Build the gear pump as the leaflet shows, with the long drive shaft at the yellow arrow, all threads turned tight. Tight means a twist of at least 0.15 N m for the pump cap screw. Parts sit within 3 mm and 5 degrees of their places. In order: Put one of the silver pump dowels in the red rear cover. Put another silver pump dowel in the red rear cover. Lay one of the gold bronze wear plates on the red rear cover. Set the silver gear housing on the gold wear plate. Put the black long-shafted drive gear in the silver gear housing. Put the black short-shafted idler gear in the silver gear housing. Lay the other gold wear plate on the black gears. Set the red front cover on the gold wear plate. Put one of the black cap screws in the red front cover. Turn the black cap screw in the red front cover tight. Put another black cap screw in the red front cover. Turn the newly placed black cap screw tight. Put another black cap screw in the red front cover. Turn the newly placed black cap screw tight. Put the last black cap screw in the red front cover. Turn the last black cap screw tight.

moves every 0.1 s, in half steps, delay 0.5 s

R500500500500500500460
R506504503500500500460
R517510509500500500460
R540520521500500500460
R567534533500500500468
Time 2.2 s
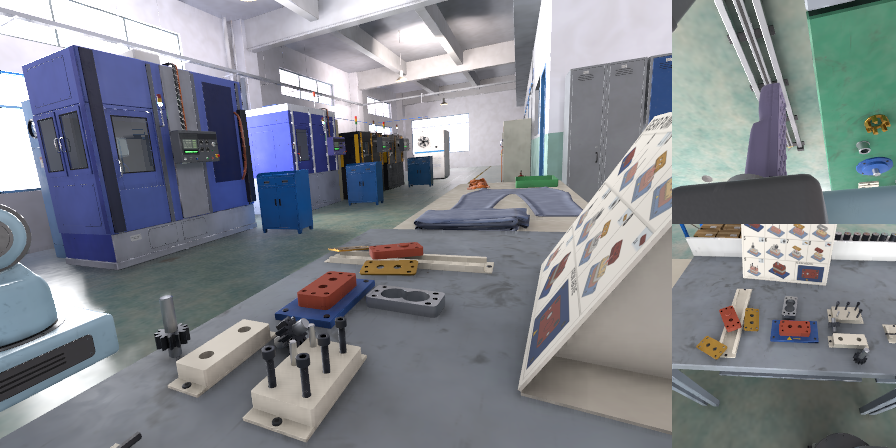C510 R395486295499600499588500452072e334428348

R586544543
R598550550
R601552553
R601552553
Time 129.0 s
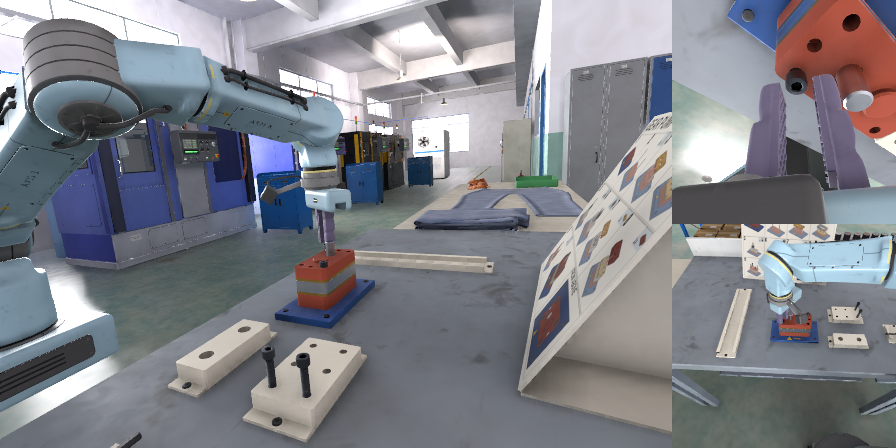C510 R497534401500600500564500423017e438473348

R501500493500404500500
R502500492500406500500
R503502494500406500500
R503506494502406499500
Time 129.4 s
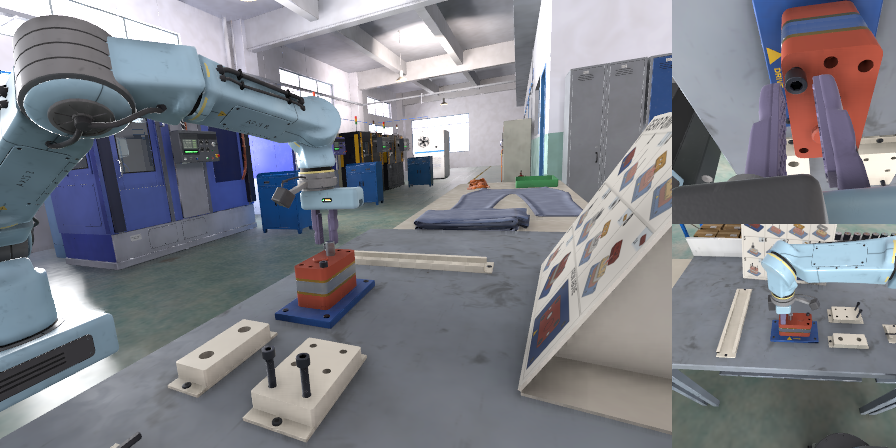C510 R496534400500600500599500487017e437472347

R504508495502416499500
R503506498500432500500e503510498
R504504502500460500500
R502502503500486500500
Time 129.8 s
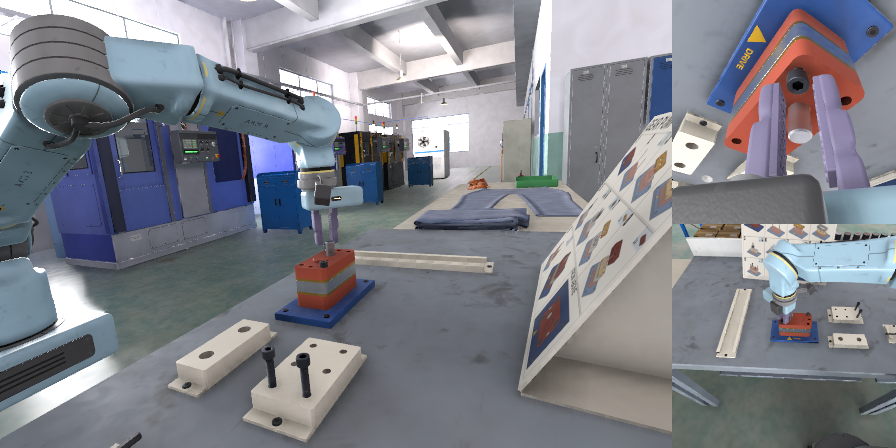C510 R497534399500600500588500547017e437473346

hold
hold
R500500500500500500500
hold
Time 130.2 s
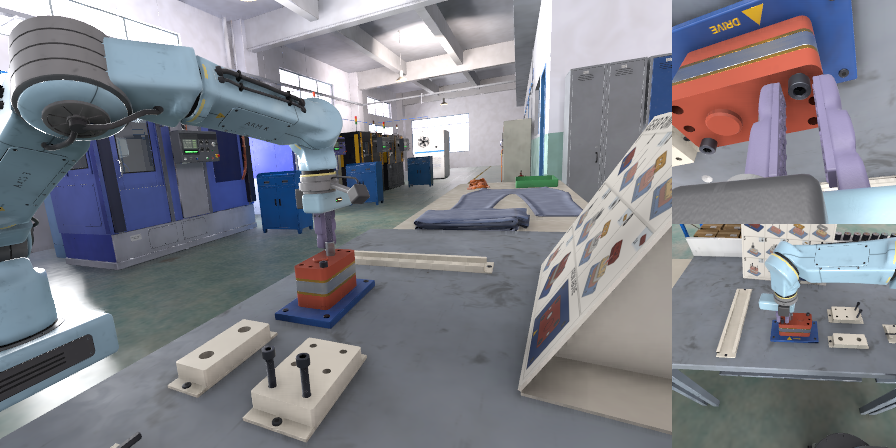C510 R497535398501600500549500587017e437474346

R500500500500500500483
hold
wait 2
R499500498500504500500
R499500498500524500500
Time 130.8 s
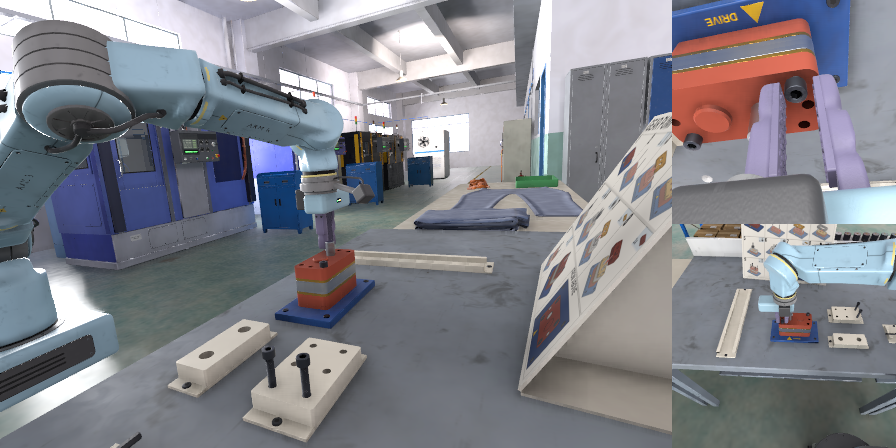C510 R498535398501600500546500589017e437474346

R497500499500550500500
R498500501500572500500
R498500501500588500500
R498500501500596500500e502502499
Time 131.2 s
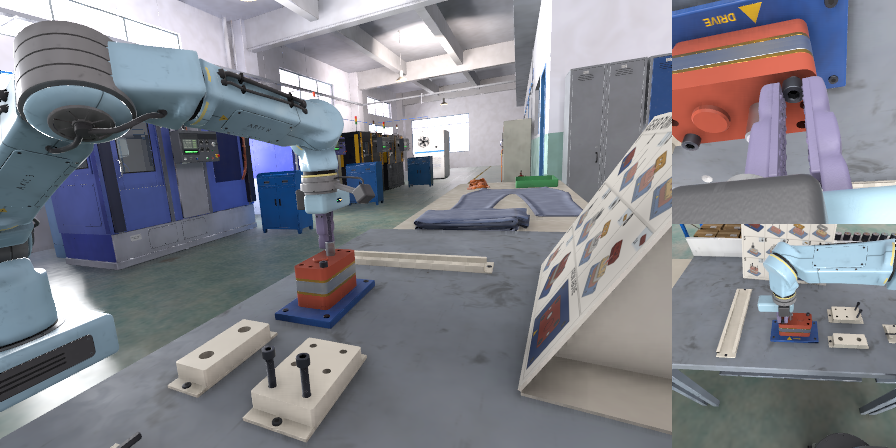C510 R498535399501600500546500589011e437474346

R499500503500598500500
R499500503500596500500
R501500502498598501500
R501500502498598501500e504504502
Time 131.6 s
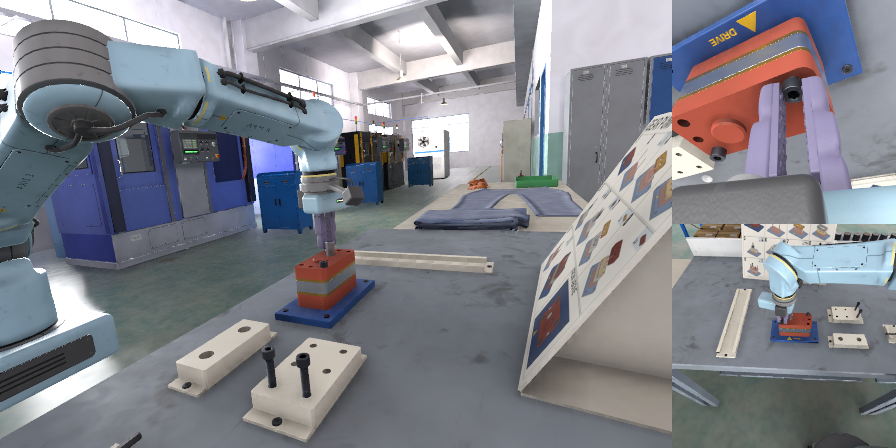C510 R497535399501600500578499562011e437474346

R502500503500598500500
R504500502500598500500
R504500502500600500500
R504500500500598500500
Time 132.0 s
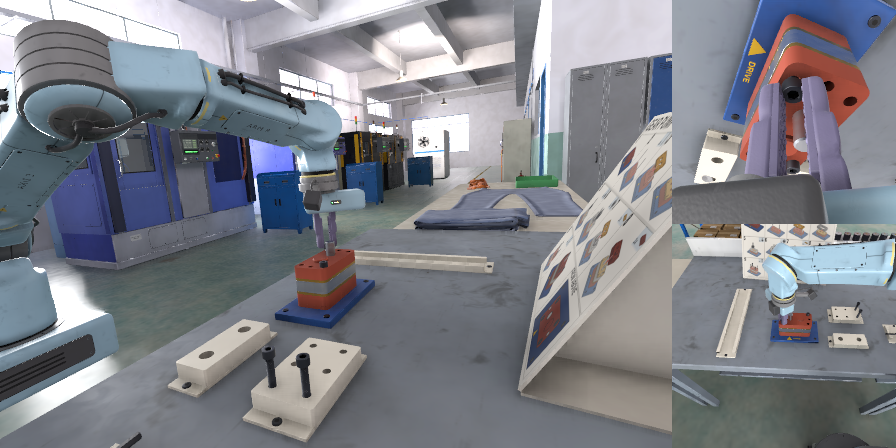C510 R497535400501600500600499494011e438474347

R504500500498598501500
R504500500498600501500e504506502
R506500499500602500500
R505500497500600500500
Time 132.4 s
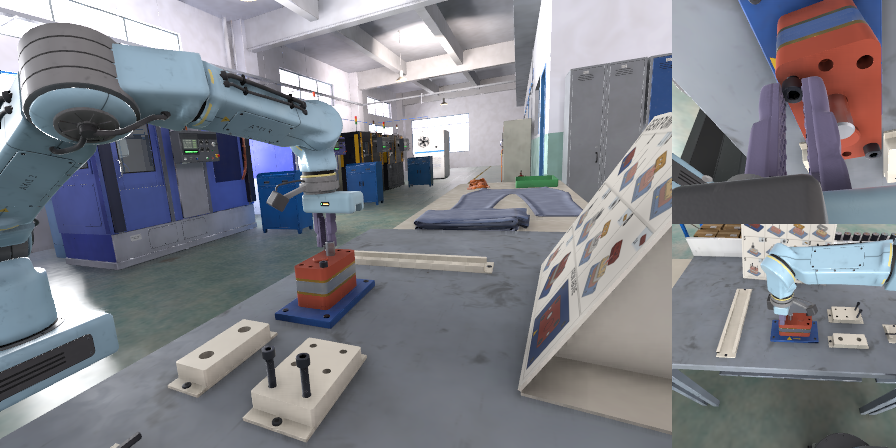C510 R497535401501600500569500427010e438474347

R505500497500600500500
R504502495500598500500
R504502495500598500500
R503502494500600500500e501506497
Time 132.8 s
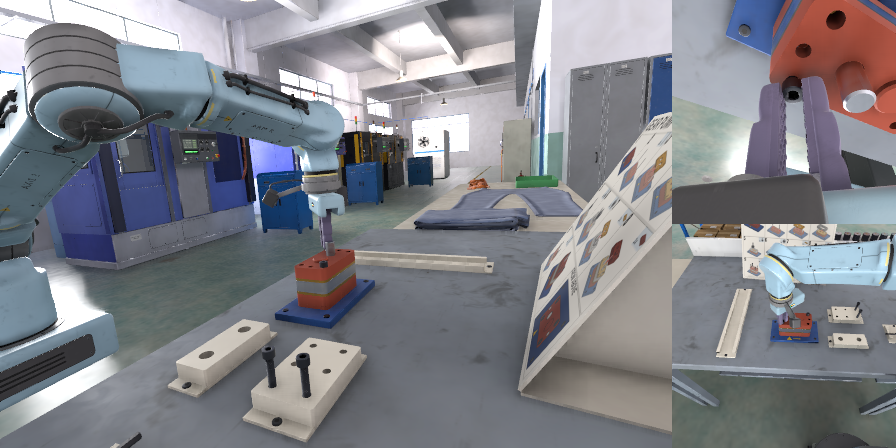C510 R498535401501600500501500400010e439475348

R503502494500600500500
R501502493500598500500
R501502493500600500500
R501502493500600500500e501506493
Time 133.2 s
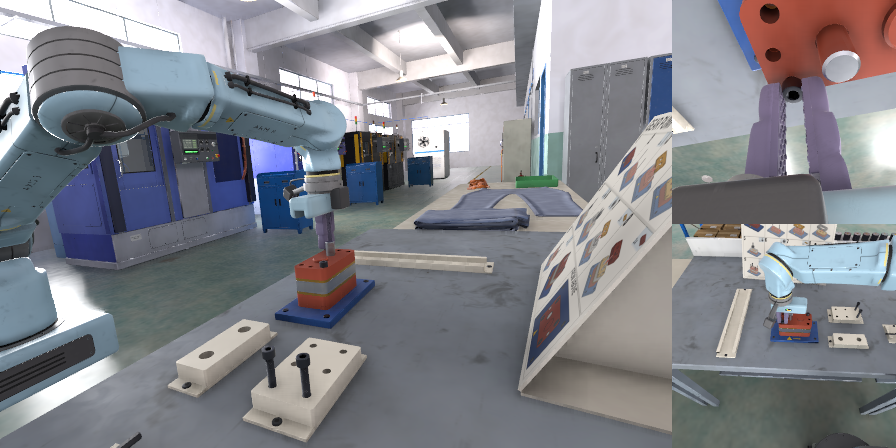C510 R499535401501600500433501426010e439475348

R499502494500600500500
R499502494500600500500
R497502495500592500500
R497502495500576500500
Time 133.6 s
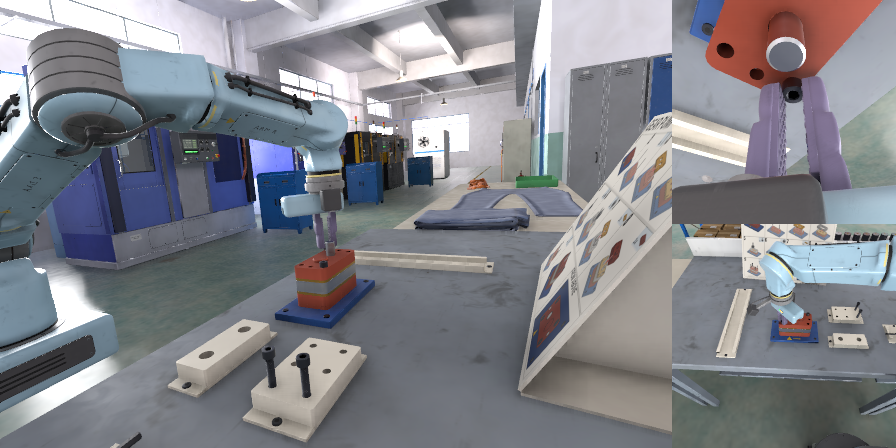C510 R500535400501600500400501492010e439475348

R498502497500556500500
R498502497500526500500
R499502498500506500500
hold
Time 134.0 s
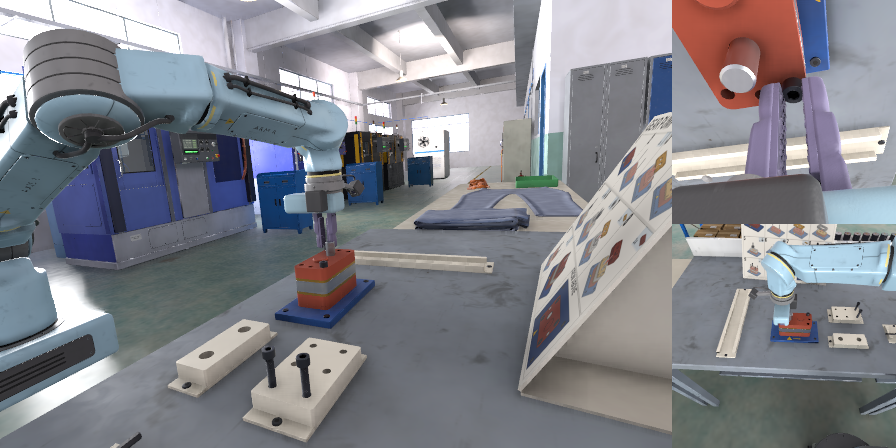C510 R499535399501600500422501562011e439476347

hold
R499500498500498500510
R499500498500498500506
hold
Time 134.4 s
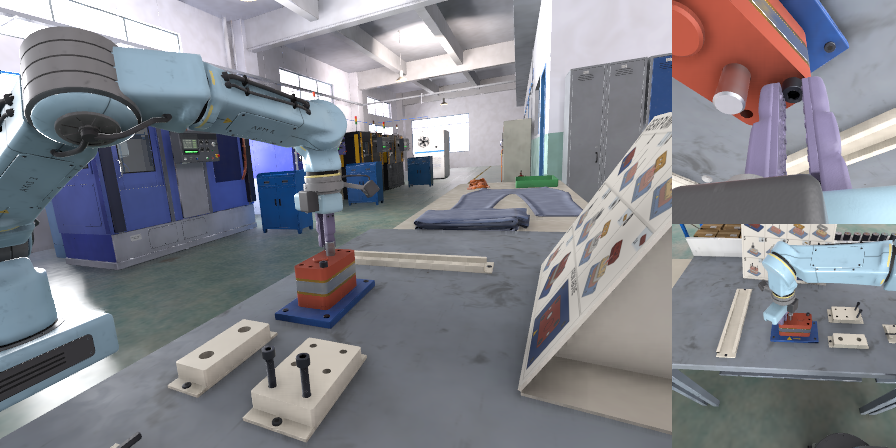C510 R499535399501600500447500585011e438475347

hold
R502500499500488500500
R506498499500464500500
R507496501500438500500e505504504
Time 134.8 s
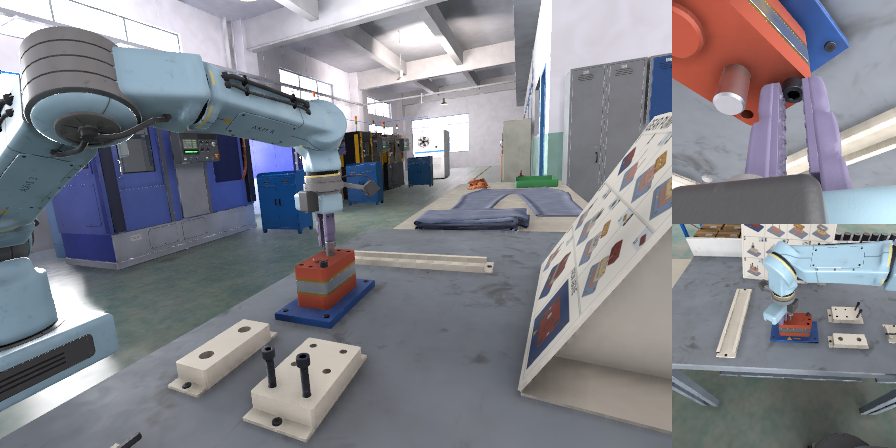C510 R499535398501600500447500585017e438475346

R504494502500418500500
R503494505500408500500
R504496507500404500500
R502498508498402501500
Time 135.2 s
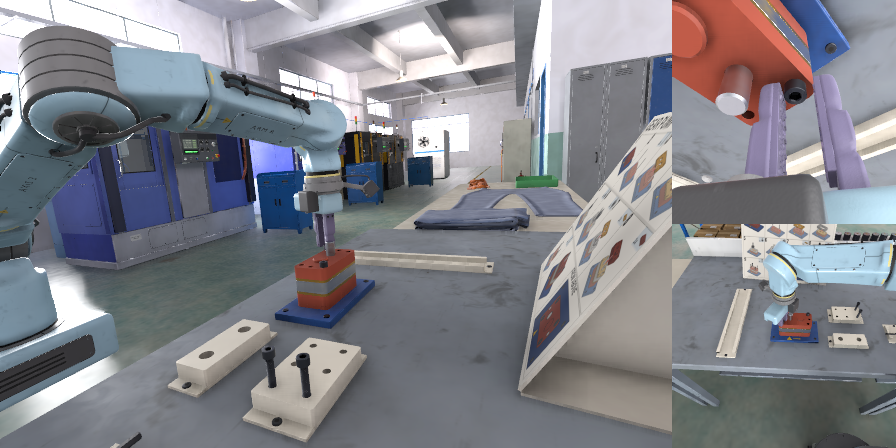C510 R499535398501600500440500580017e438475347

R498498505500400500500e502502503
R497498506500400500500
R498500505500400500500
R497500506500402500500
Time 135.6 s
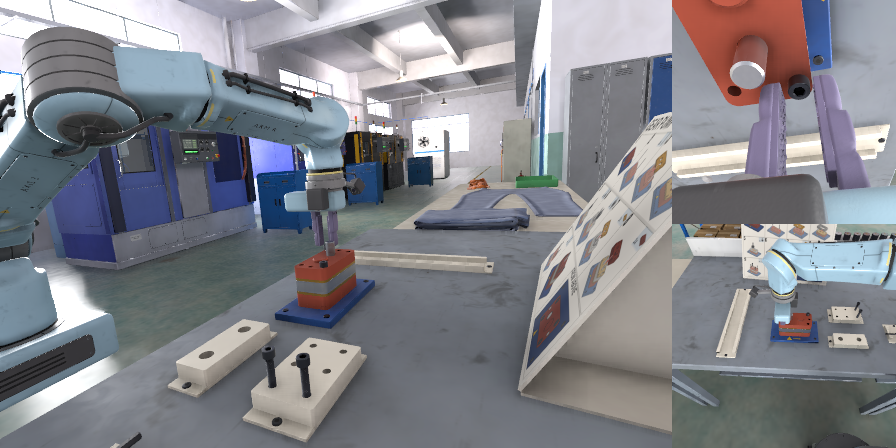C510 R500534399501600500405501531017e439475348

R496500505500402500500
R493500504500402500500
R493500504500400500500e500502496
R494500501500400500500e500504496
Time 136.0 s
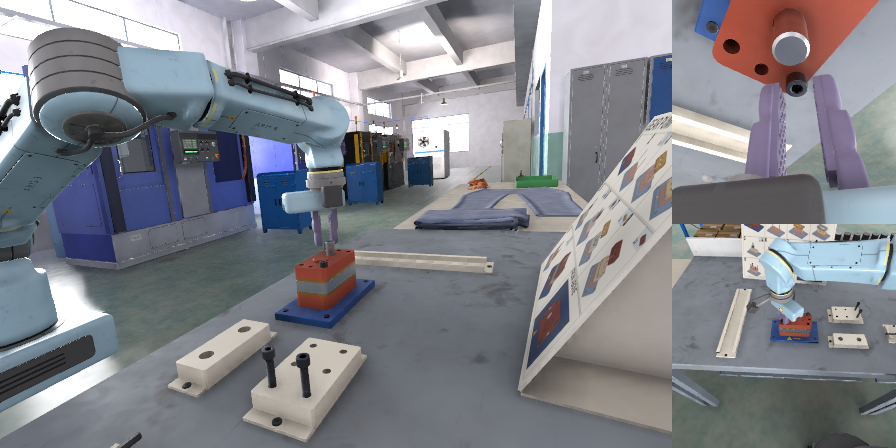C510 R500534400501600500410501457017e439475349

R494502501500402500500
R493500499500402500500
R494500497500400500500
R494500497500400500500
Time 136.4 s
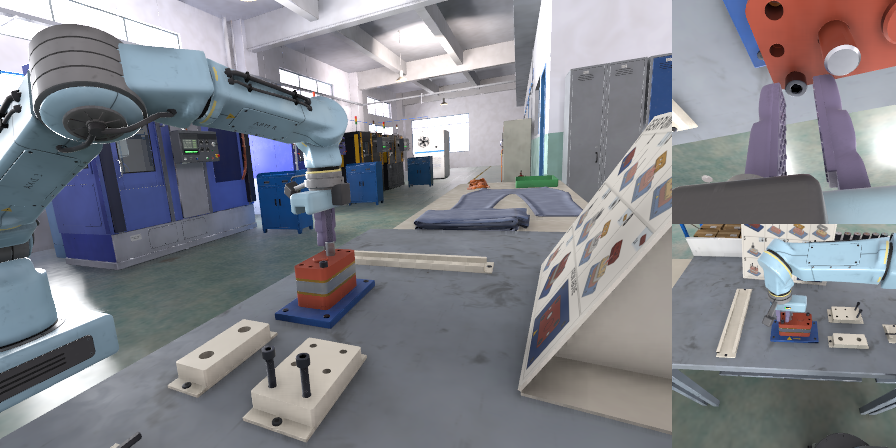C510 R499534402500600500464500407017e439474349

R495500496500402500500
R496500493502402499500e497502490
R496500493502404499500e498504488
R497500495500404500500e498502492
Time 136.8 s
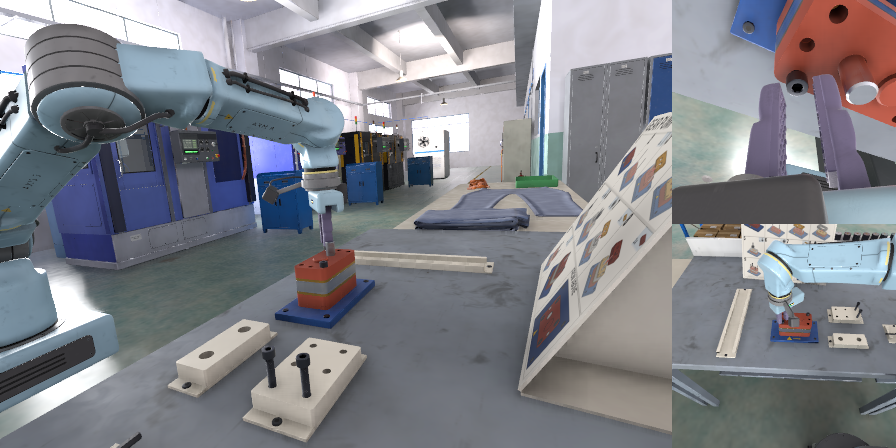C510 R498534402500600500537500407017e438474348

R499500494500406500500
R501500493500404500500
R502500492500406500500
R503502494500404500500
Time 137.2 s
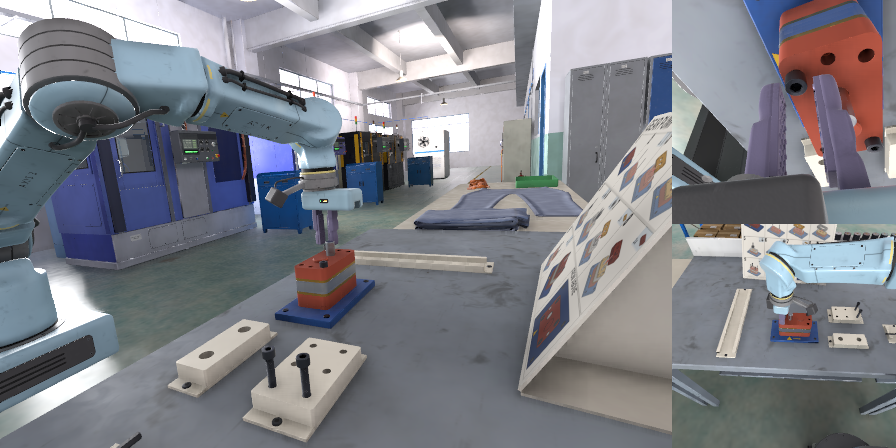C510 R497534400500600500590500457017e437473347

R504506495502404499500
R504506495502416499500e502510495
R503506498500430500500
R503504501500454500500
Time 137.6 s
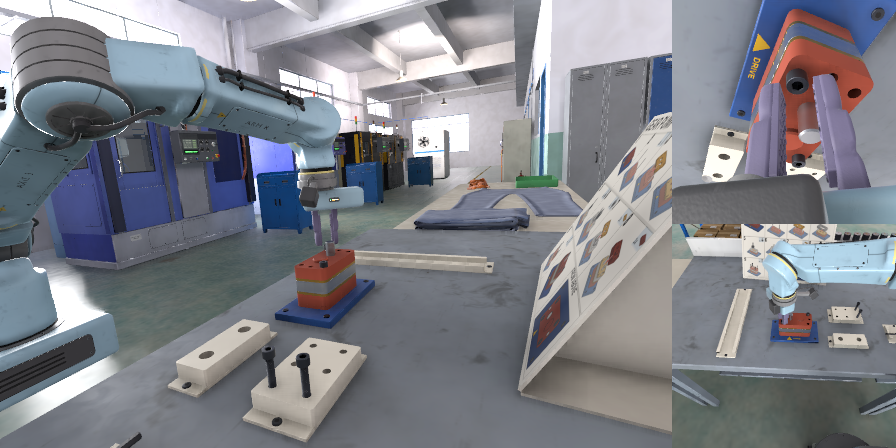C510 R496534399500600500596500527017e437473346

R502502503500480500500
hold
hold
R500500500500502500483
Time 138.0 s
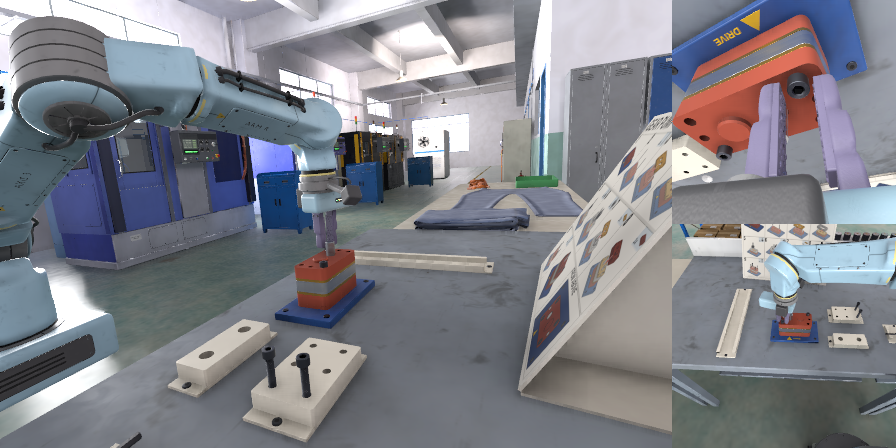C510 R497535398501600500559500581017e437474346

hold
hold
hold
R499500498
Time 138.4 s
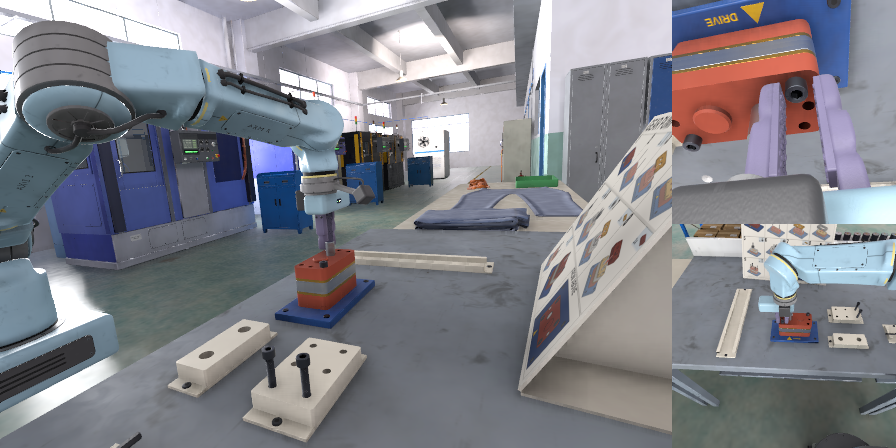C510 R498535398501600500546500589017e437474346

R499500498500518500500
R497500499500546500500
R498500501500570500500
R497500502500586500500e502502499
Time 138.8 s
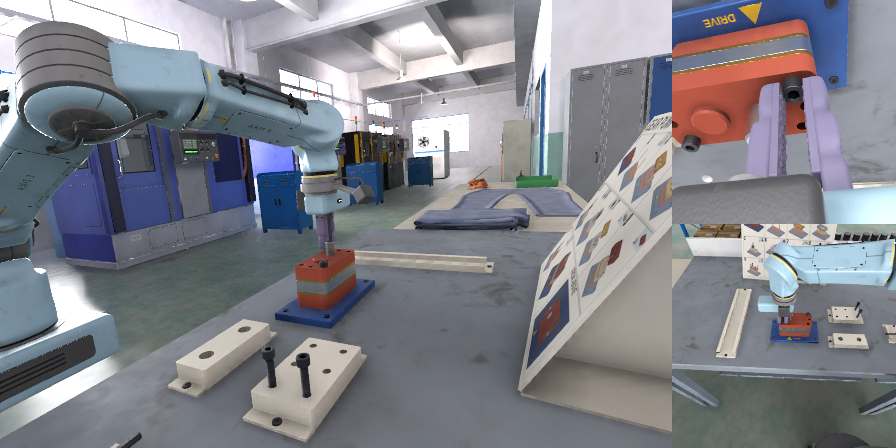C510 R498535399501600500546500589011e437474346

R497500502500594500500
R499500503500596500500
R499500503498596501500
R499500503498596501500e504504502
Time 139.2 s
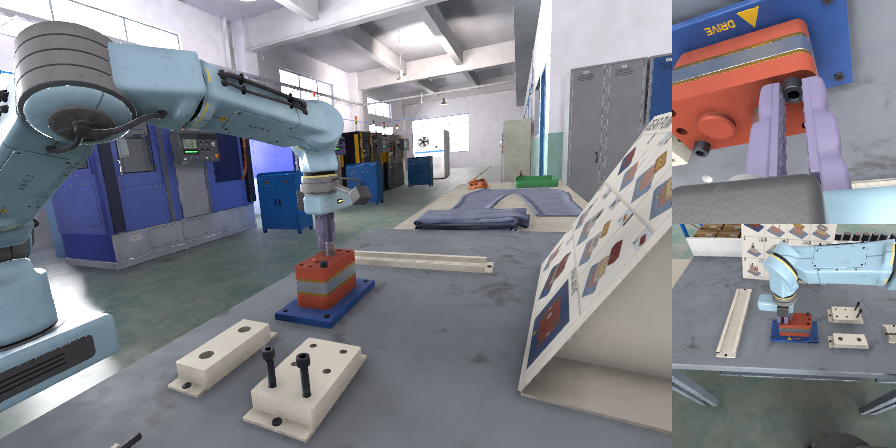C510 R497535399501600500571499571011e437474346

R502500503500594500500
R502500503500596500500
R504500502500598500500
R504500502500598500500
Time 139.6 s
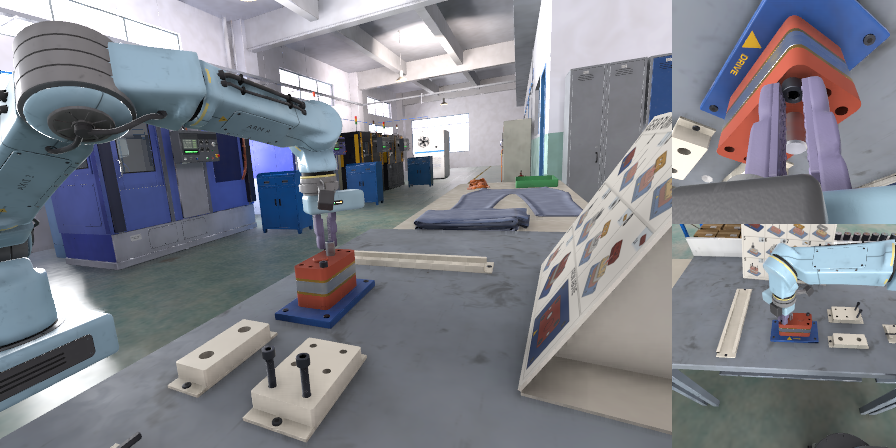C510 R497536400501600500600499507011e437474346

R505500502498600501500e505506504
R504500500498600501500
R504500500500600500500
R506500499500600500500
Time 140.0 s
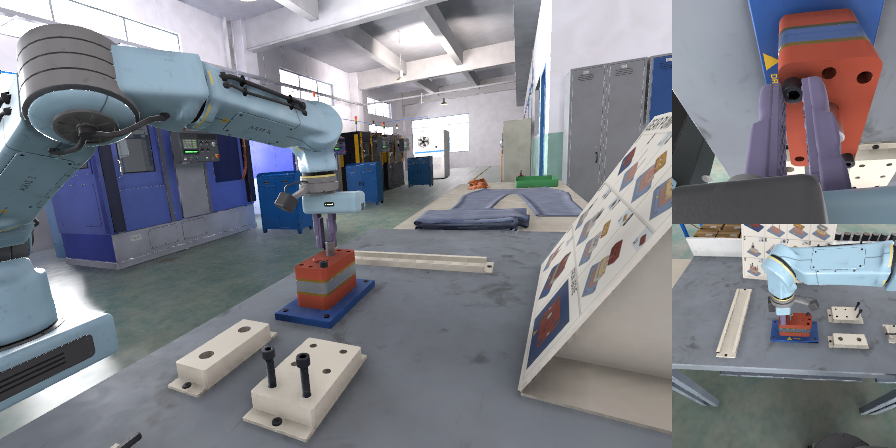C510 R497536401501600500584500446011e438475347

R505500497500600500500
R505500497500600500500
R504500495500600500500e502504499
R504500495500600500500
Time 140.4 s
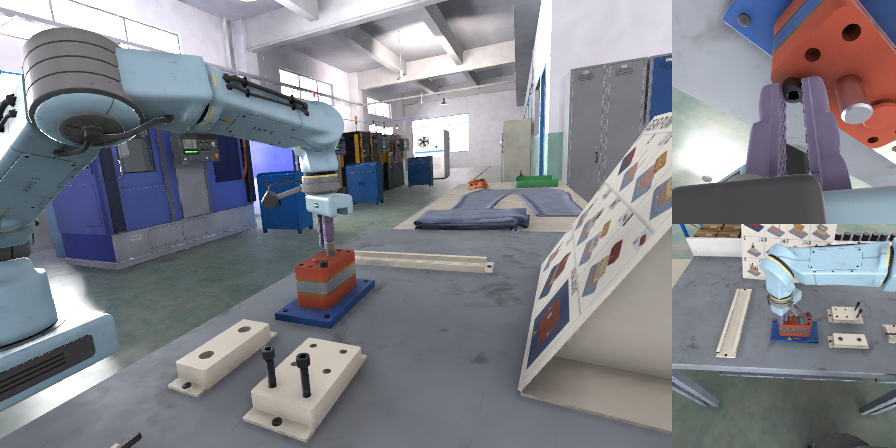C510 R498536401501600500516500401010e439475347

R503500494500600500500
R503500494500600500500e501504497
R503500494500600500500
R501500493500598500500
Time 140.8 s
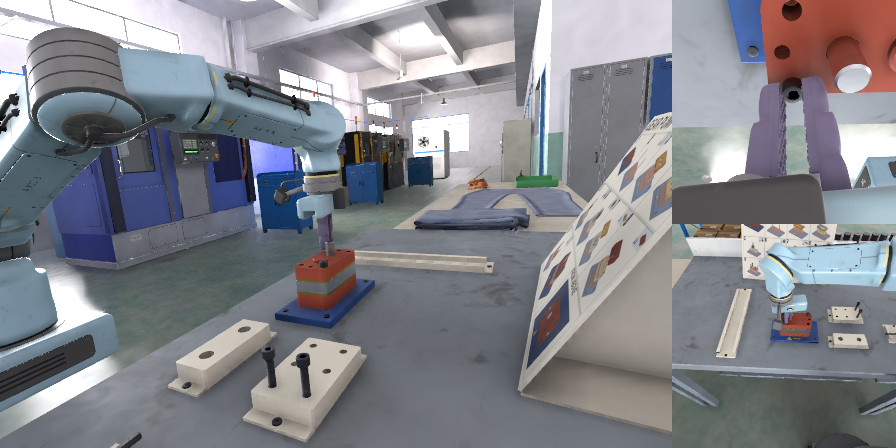C510 R499536401501600500452501412010e439476348

R501500493500600500500
R499500494500600500500e501506493
R499500494500600500500
R497500495500596500500
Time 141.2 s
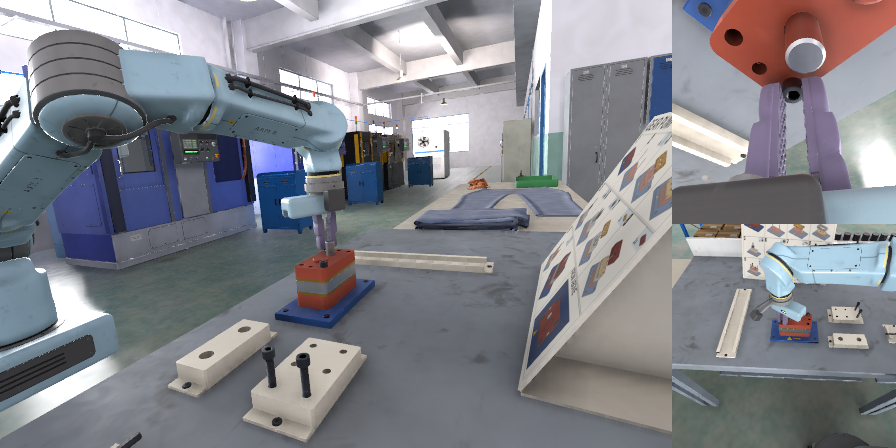C510 R500536400501600500405501470011e439476348

R497500495500582500500
R498500497500562500500
R498500497500536500500
hold
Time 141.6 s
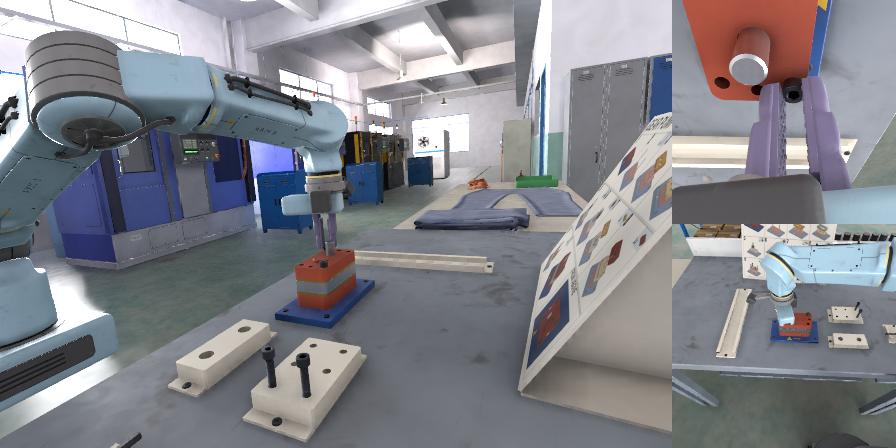C510 R500536399501600500410501543011e439477347

hold
R499500498500498500510
R499500498500498500506
hold
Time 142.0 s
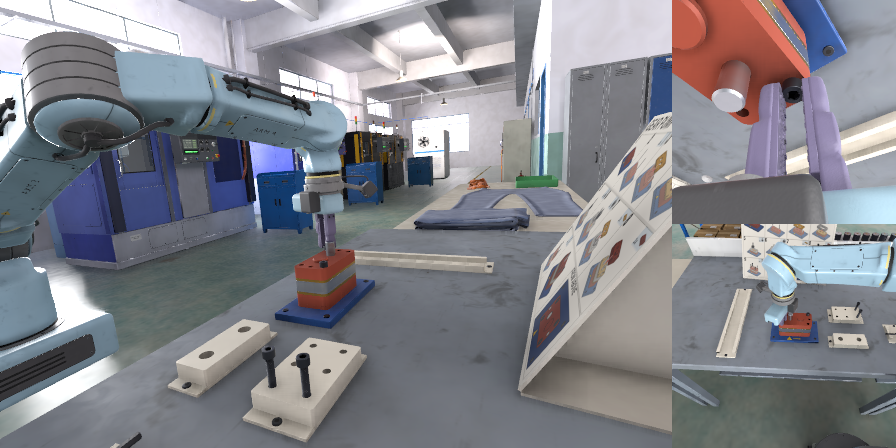C510 R499536399501600500446501584011e439477346

hold
hold
R502500499500484500500
R506498499500458500500
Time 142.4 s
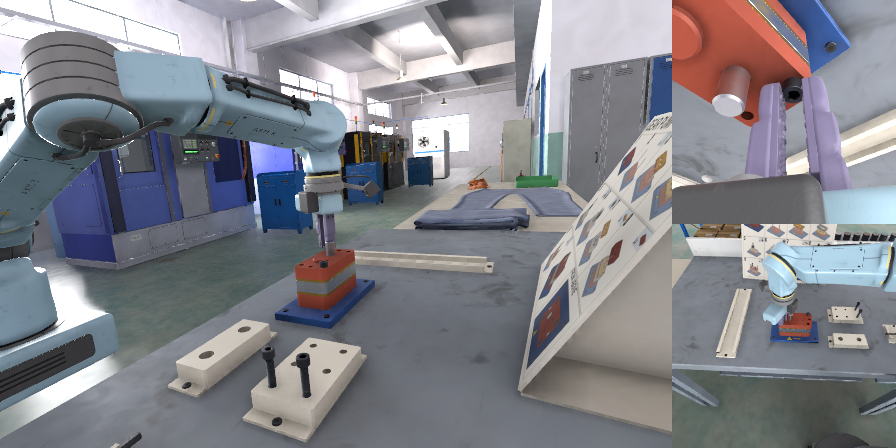C510 R499536398501600500447501585016e439477346

R507496501500434500500
R504494502500416500500e503502505
R503494505500406500500
R503496505500404500500
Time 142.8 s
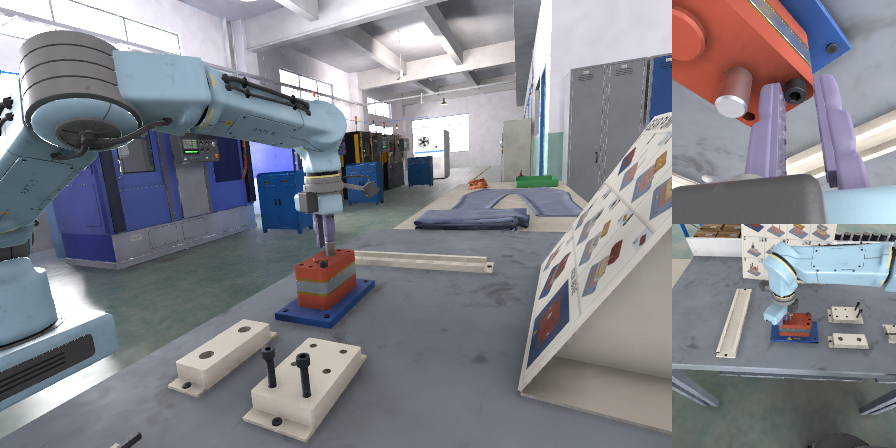C510 R499536398501600500443501582017e439476346

R502496508500400500500
R499498507500402500500
R498500505500402500500
R497500506498400501500e504504502
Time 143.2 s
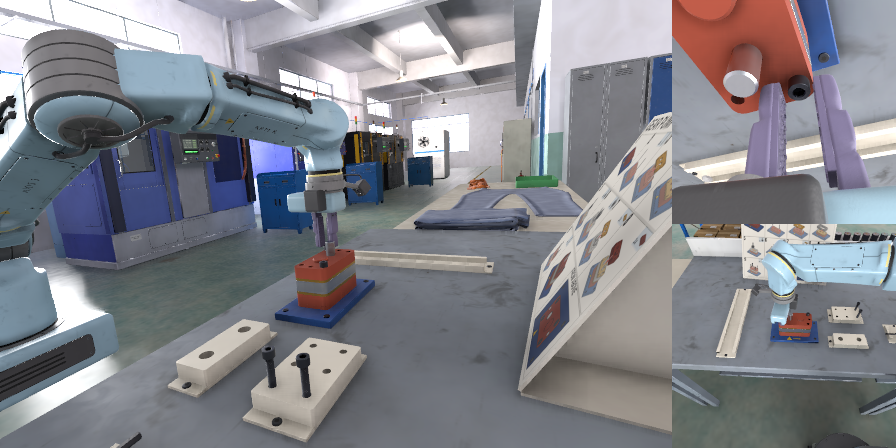C510 R500535399501600500411501545017e439476347

R497500506498400501500
R494500506500400500500
R493500504500402500500
R495500503500400500500
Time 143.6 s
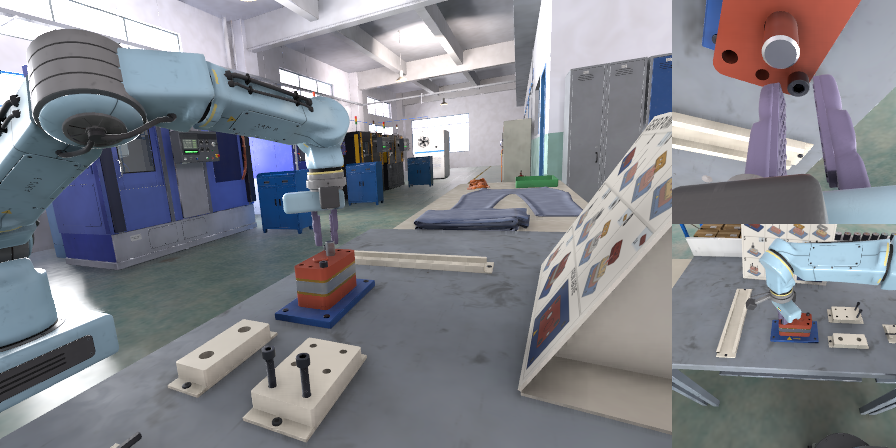C510 R500534400501600500404501472017e439475348

R494500501500400500500
R493500499500402500500
R493500499500400500500e497500495
R495500498500400500500
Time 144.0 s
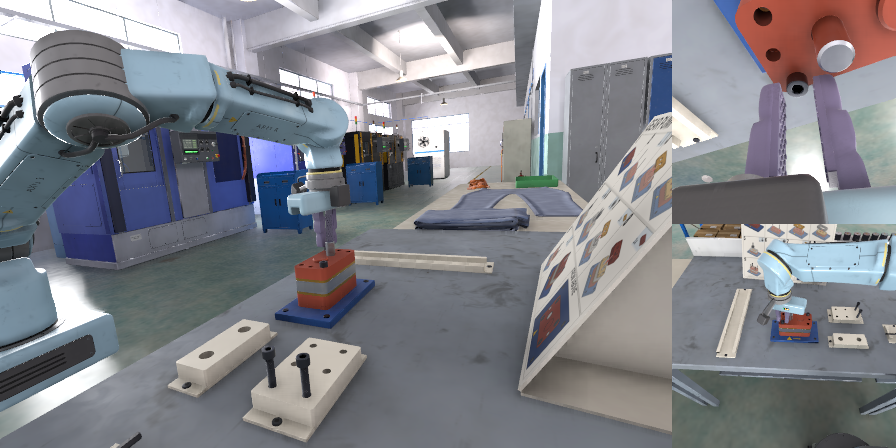C510 R499534401501600500449500414017e439475349

R494500497500402500500
R494500494500402500500
R496500493500400500500e497502490
R496500493500400500500
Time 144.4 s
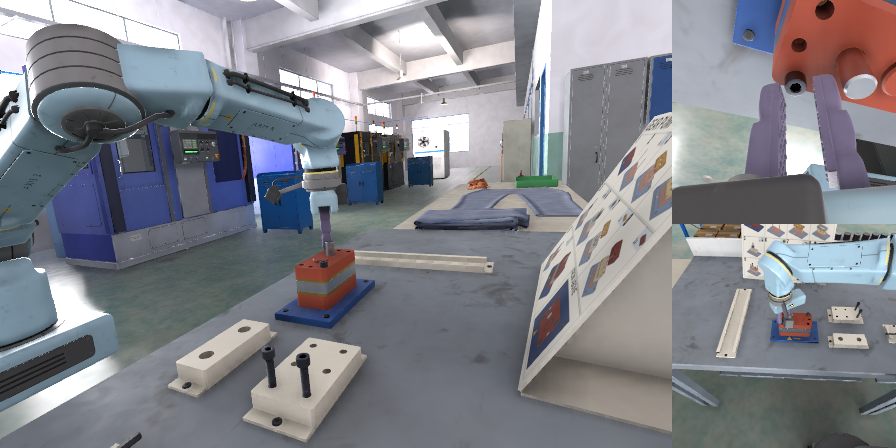C510 R498534402501600500531500405017e438474348

R497500495500406500500
R499500494500406500500
R501500493500404500500
R503500494502404499500
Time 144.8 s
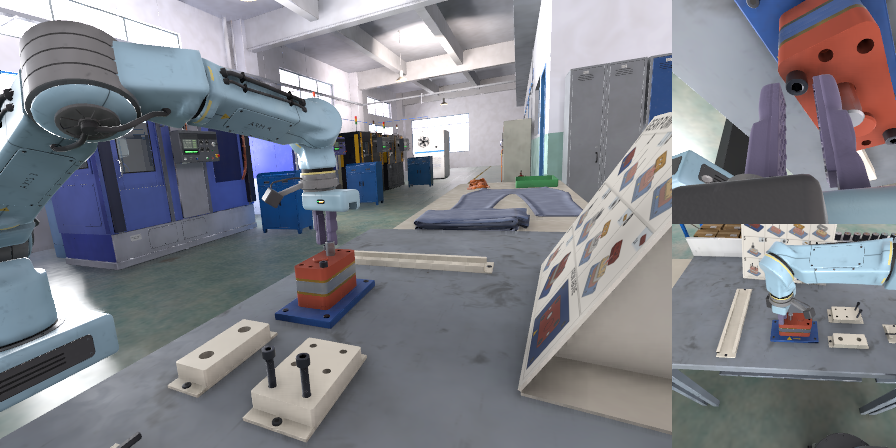C510 R497534401500600500588499452017e438474347

R503502494502404499500e501508493
R503506494500408500500
R504508495500418500500
R506506499500432500500
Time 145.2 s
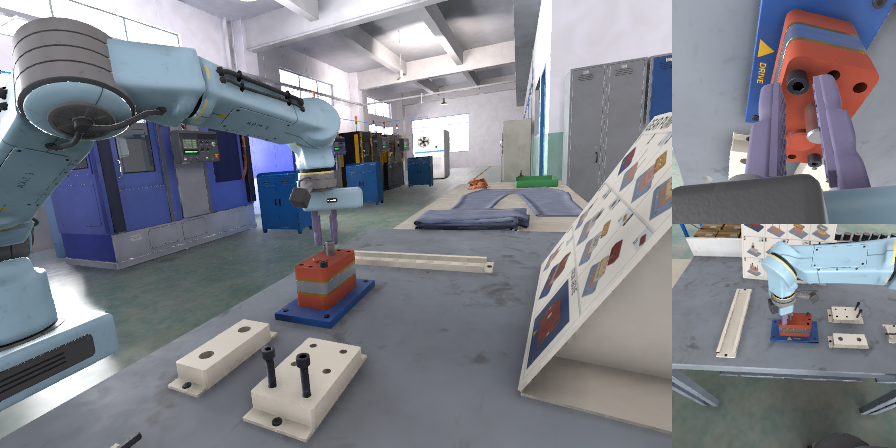C510 R496534399500600499599500512017e437473346

R504504500500460500500
R502502503
hold
hold
